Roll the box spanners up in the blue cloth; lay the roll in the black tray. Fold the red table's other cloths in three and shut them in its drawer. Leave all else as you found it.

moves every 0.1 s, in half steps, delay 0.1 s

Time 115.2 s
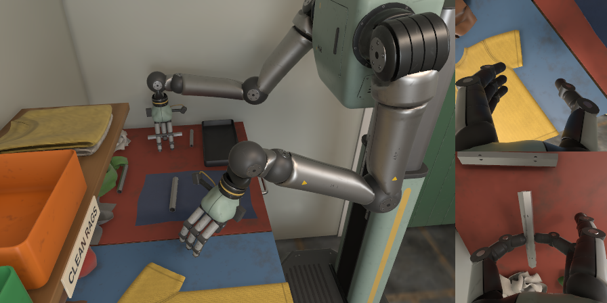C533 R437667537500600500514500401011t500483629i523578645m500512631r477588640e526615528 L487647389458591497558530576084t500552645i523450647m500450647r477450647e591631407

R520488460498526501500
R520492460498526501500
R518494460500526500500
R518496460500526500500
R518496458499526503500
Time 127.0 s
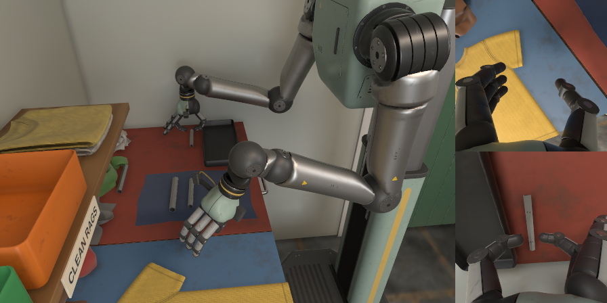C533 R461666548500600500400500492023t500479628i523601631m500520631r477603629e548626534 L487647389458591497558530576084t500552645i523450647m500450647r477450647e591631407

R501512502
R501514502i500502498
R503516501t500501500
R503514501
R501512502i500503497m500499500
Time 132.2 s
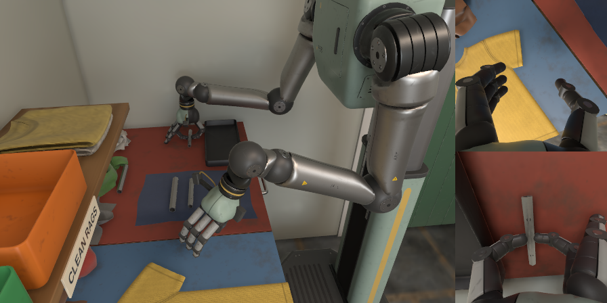C533 R459676549499600500400499492008t500485628i523595636m500512630r477593636e547626531 L487647389458591497558530576084t500552645i523450647m500450647r477450647e591631407

R502494499499500498500i500495503r500495503
R503490501t500503499i500495504r500496503
R503486501501500496500i500494504m500495498
R500480500t500504498m500494497r500496503
R497478499t500505498i500498501m500493497r500494504
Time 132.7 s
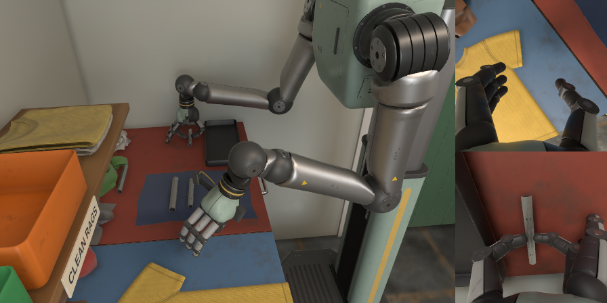C533 R459674549500600500400500492007t500486629i523589640m500511631r477589639e547626532 L487647389458591497558530576084t500552645i523450647m500450647r477450647e591631407

R499480498i500497502r500494504
R500486500i500496502m500493496r500495503
R502492499
hold
Ri500496502r500499500
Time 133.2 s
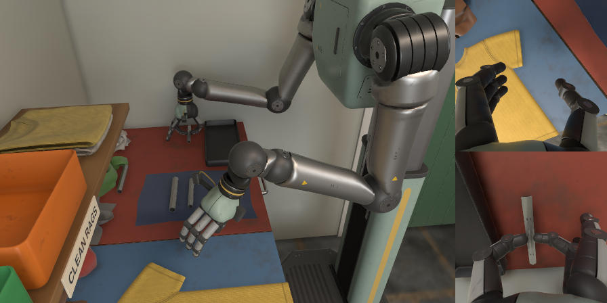C533 R458670549500600500400500492007t500486629i523584642m500511631r477582644e546625533 L487647389458591497558530576084t500552645i523450647m500450647r477450647e591631407

hold
R502494493i500496502r500498501
R503488484499500503500r500497501
R503482476499498504500
R504480469499498504500
R505480465499500504500i500498500
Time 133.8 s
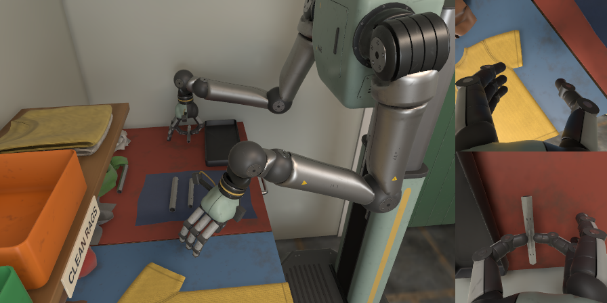C533 R459669546499600500400499492007t500486629i523579645m500511631r477578645e547626532 L487647389458591497558530576084t500552645i523450647m500450647r477450647e591631407

R506482462499500504500
R510486459499500504500
R511490456
R510494454499500503500
R510494454499500504500
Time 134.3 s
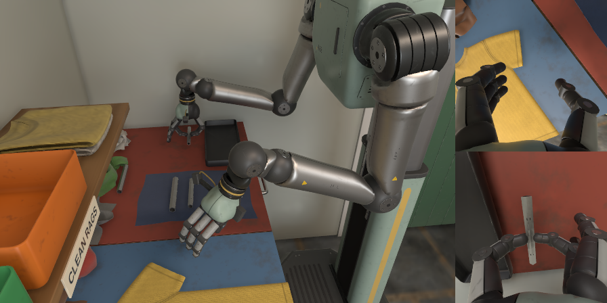C533 R460665535495600499400495491007t500486629i523577645m500511631r477578645e550627530 L487647389458591497558530576084t500552645i523450647m500450647r477450647e591631407

R512496454499500504500
R512496454
R512494454499500503500
R512496454499500504500
R512496454499500504500
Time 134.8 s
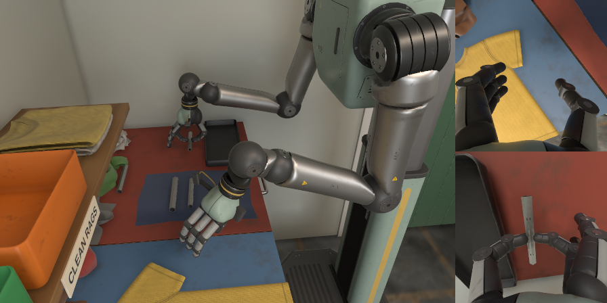C533 R463664523492600499401492492007t500486629i523577645m500511631r477578645e554628528 L487647389458591497558530576084t500552645i523450647m500450647r477450647e591631407

R510496454
R510494454499500503500
R513494456499500504500
R513496456499500504500
R513498456499500504500
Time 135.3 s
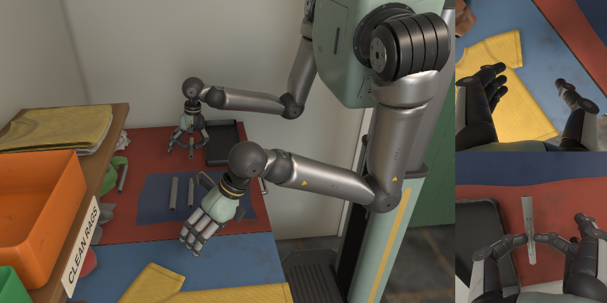C533 R465663510489599499401488492007t500486629i523577645m500511631r477578645e557629527 L487647389458591497558530576084t500552645i523450647m500450647r477450647e591631407

R512496454
R513498456499500503500
R513500456497500505500
R514502453497500505500
R515502455499500504500
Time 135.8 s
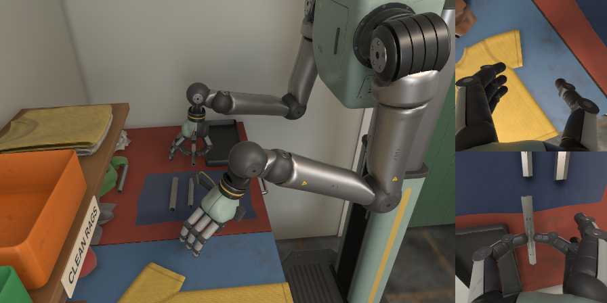C533 R468663498485599498401485492007t500486629i523577645m500511631r477578645e559629527 L487647389458591497558530576084t500552645i523450647m500450647r477450647e591631407

R515502455499500504500
R515502455499500504500
R515504457499500504500
R515504457499500504500
R515502455499500504500
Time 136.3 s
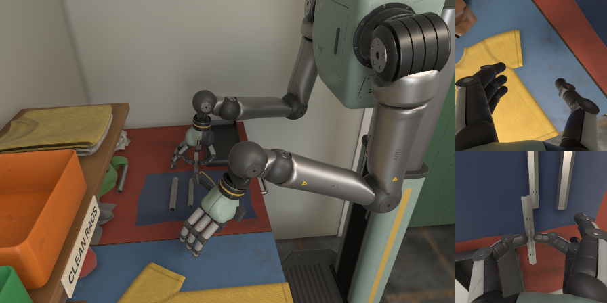C533 R472664486481598498402481492007t500486629i523577645m500511631r477578645e559629528 L487647389458591497558530576084t500552645i523450647m500450647r477450647e591631407

R515502455499500504500
R515502455497500505500
R515504457497500505500
R515504457499500504500
R514506460499500504500
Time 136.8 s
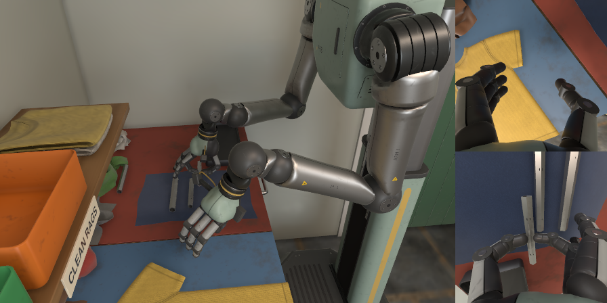C533 R475665473477597498403476492007t500486629i523577645m500511631r477578645e558629528 L487647389458591497558530576084t500552645i523450647m500450647r477450647e591631407

R512510460499500504500
R510516465
R508518472499500503500
R507518477499500503500
R505516484499500503500
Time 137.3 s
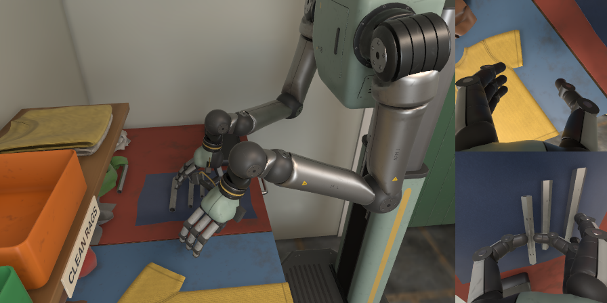C533 R478669463474596498404473493007t500486629i523577645m500511631r477578645e555629527 L487647389458591497558530576084t500552645i523450647m500450647r477450647e591631407

R503510491
hold
hold
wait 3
R500500500
R500504500
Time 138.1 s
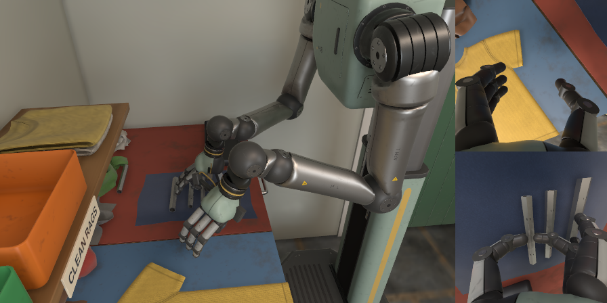C533 R478672461473596497404472493007t500486629i523577645m500511631r477578645e555629526 L487647389458591497558530576084t500552645i523450647m500450647r477450647e591631407

R501506502
R503504501
R503504501
R502506499
R500506500
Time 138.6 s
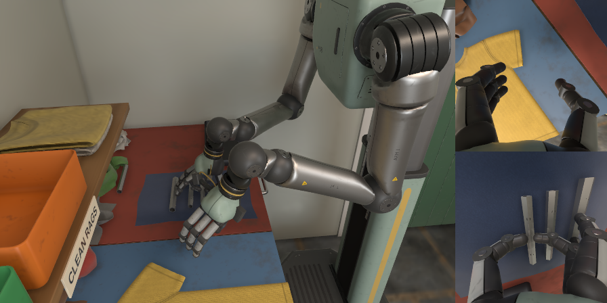C533 R478673461473596497404472493007t500486629i523577645m500511631r477578645e556629526 L487647389458591497558530576084t500552645i523450647m500450647r477450647e591631407

R501504502
R501504502
R503498501
hold
hold
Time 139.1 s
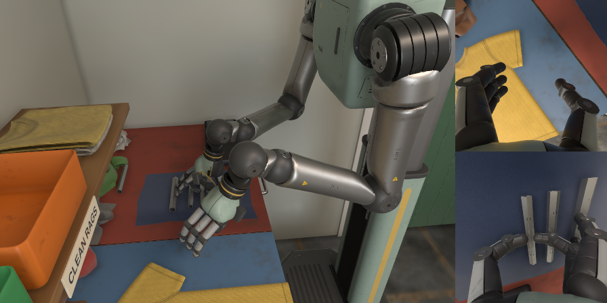C533 R478674461472596497404472493007t500486629i523577645m500511631r477579645e556629526 L487647389458591497558530576084t500552645i523450647m500450647r477450647e591631407

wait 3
Rm500492496
Rt500504498i500504499m500494496r500503499
Rt500501499i500514493m500498498r500511494
Rt500499500i500519489m500503500r500520488
Rt500498500m500504500r500517488
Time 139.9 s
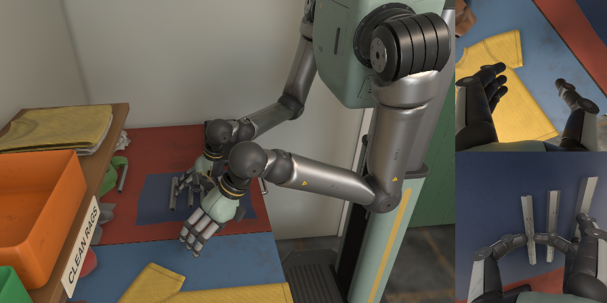C533 R478674461473596497404472493007t500486629i523582643m500511631r477582643e556629526 L487647389458591497558530576084t500552645i523450647m500450647r477450647e591631407

Rt500498500i500513491r500513491
Rt500499500i500509493m500501500r500508494
Rt500497500m500503500
Rt500497500
hold
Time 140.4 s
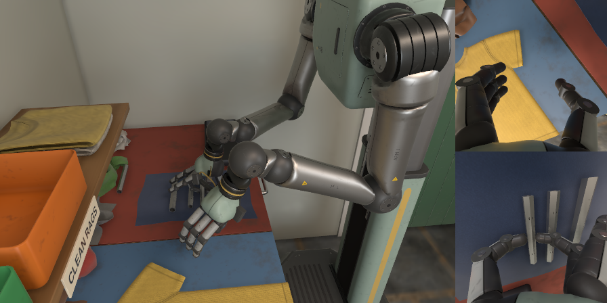C533 R478674461473596497404472493014t500484629i523603629m500515631r477602630e556629526 L487647389458591497558530576084t500552645i523450647m500450647r477450647e591631407

hold
Rt500498501
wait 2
R501488502t500497501
R499476504t500497500m500501500
R492470509t500498500
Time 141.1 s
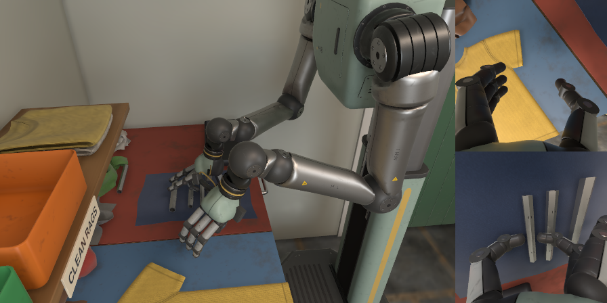C533 R478673461473596497404473493018t500481629i523603629m500517631r477603629e556629526 L487647389458591497558530576084t500552645i523450647m500450647r477450647e591631407

R485470513
R473470520501500502500m500501500
R465474527m500501500
R459478530501502502500
R456482532
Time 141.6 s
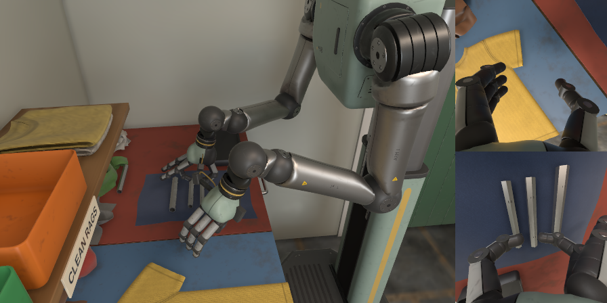C533 R471666466472596498404472493021t500479629i523603629m500518631r477603629e553628526 L487647389458591497558530576084t500552645i523450647m500450647r477450647e591631407

R453484530501500502500
R450486527501500504500m500501500
R447490524
R447494524501500502500
R446494522501498502500
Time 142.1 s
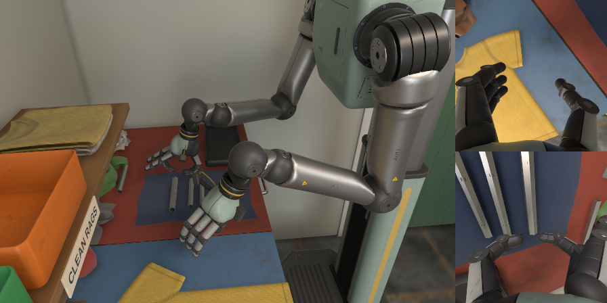C533 R457662473470595498405470493022t500479629i523603629m500519631r477603629e548627522 L487647389458591497558530576084t500552645i523450647m500450647r477450647e591631407

R446494522t500499500
R444494521499500504500
R446496520499500504500
R446496520
R445496518501498502500
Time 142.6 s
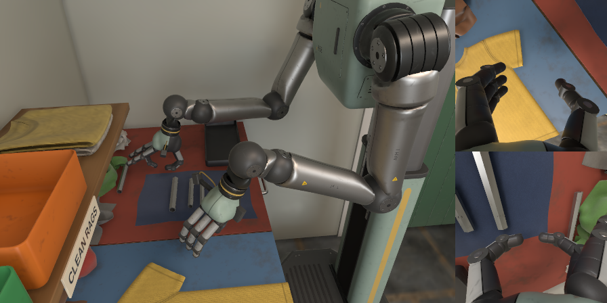C533 R440662479469595498405469492023t500479629i523603629m500519631r477603629e539623516 L487647389458591497558530576084t500552645i523450647m500450647r477450647e591631407

R444498514
R445498512499500504500
R444498508
R445500506
R448500502501500502500
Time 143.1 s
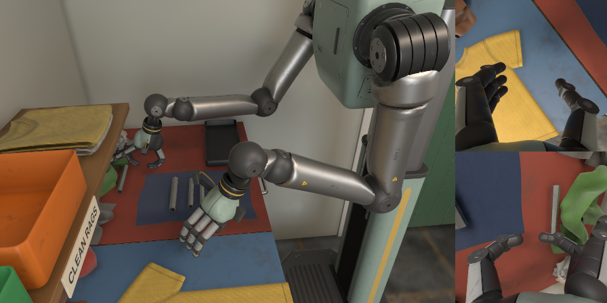C533 R425662482467594498406467492023t500478629i523603629m500519631r477603629e531618512 L487647389458591497558530576084t500552645i523450647m500450647r477450647e591631407

R454500502
R461500502
R472498503499500503500
R485498501
hold
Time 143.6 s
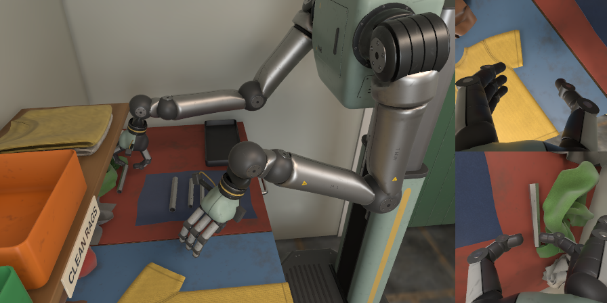C533 R414662482466594498406466492023t500478629i523603629m500519631r477603629e521610509 L487647389458591497558530576084t500552645i523450647m500450647r477450647e592631407

R501496502501500502500
hold
R500500500
R494506500499500498500
R487510498500500494500
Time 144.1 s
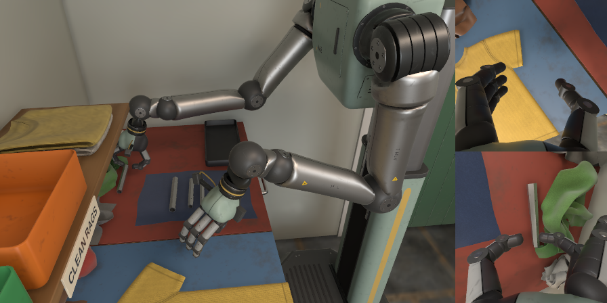C533 R414663482466594498406466492023t500478629i523603629m500519631r477603629e521610509 L487647389458591497558530576084t500552645i523450647m500450647r477450647e592631407

R480516498501500491500
R480520498501498491500
R483522499499498492500
R485522499499500492500
R489520499
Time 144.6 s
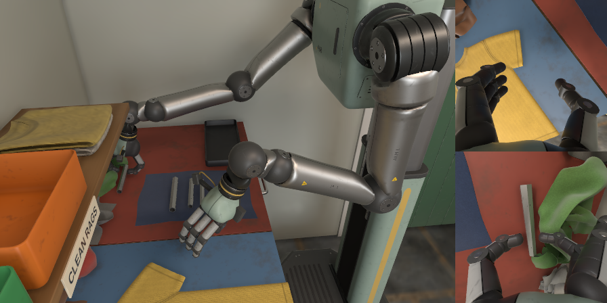C533 R408669481475597498404474491023t500478629i523603629m500519631r477603629e509597505 L487647389458591497558530576084t500552645i523450647m500450647r477450647e592631407

R496516499499500498500
R501510502
hold
hold
hold
hold
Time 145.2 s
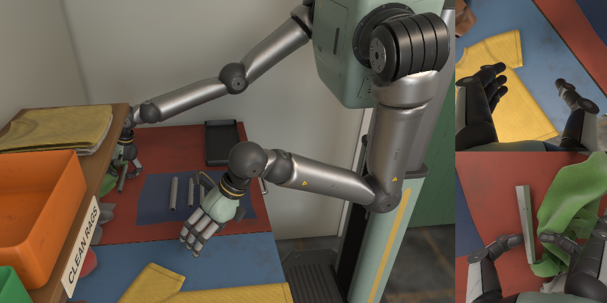C533 R407672481475597498404475491023t500478629i523603629m500519631r477603629e506593504 L487647389458591497558530576084t500552645i523450647m500450647r477450647e592631407

hold
hold
R505496503
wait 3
R503500501
R504502501
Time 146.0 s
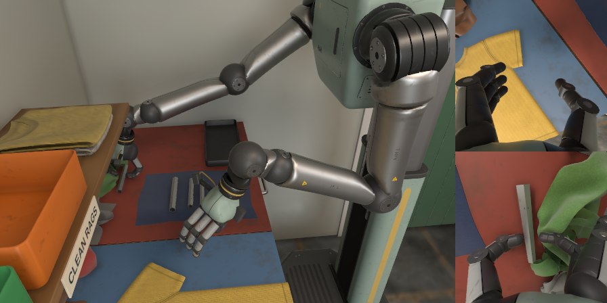C533 R407672481475597498404475491023t500478629i523603629m500519631r477603629e507594505 L487647389458591497558530576084t500552645i523450647m500450647r477450647e592631407

R504502501
R504504501
R503504501
R504504501
R504502501
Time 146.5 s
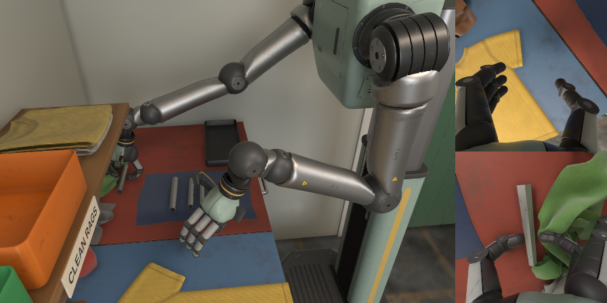C533 R407674481475597498404475491023t500478629i523603629m500519631r477603629e506593504 L487647389458591497558530576084t500552645i523450647m500450647r477450647e592631407

R504504501
R504504501
R505504503499500498500
R504496501500500500500
hold
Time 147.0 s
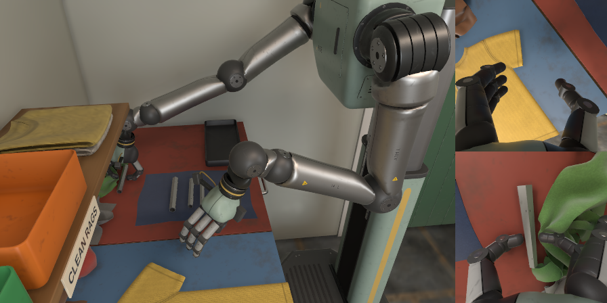C533 R407675481476597498403476491023t500479629i523603629m500519631r477603629e505591504 L487647389458591497558530576084t500552645i523450647m500450647r477450647e592631407

R503498503
hold
hold
hold
R507498502499500498500t500501500
R509498501501500496500
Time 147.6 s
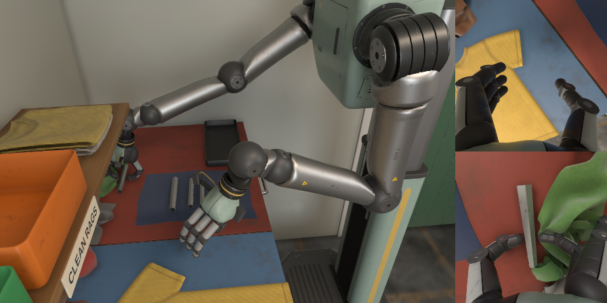C533 R407674481475597498404475491023t500478629i523603629m500519631r477603629e506592504 L487647389458591497558530576084t500552645i523450647m500450647r477450647e592631407

R509498501501500496500
R511496501501500496500m500499500
R513498502500500494500
R513498502500500494500
R513498500500500494500
